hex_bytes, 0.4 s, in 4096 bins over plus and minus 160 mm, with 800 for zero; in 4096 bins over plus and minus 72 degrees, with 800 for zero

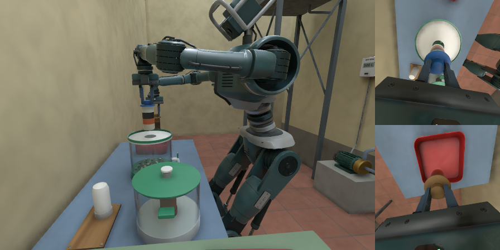R -217 211 1193, 1 100 0, -100 1 -9, 31. L -183 84 820, 0 100 -1, 100 0 8, 31. Base. Camera 441, 0 23 97, 100 2 0

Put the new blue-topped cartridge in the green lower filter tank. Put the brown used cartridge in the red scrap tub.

8038068F8800800800FFE8418188B8800800800FF6800800800
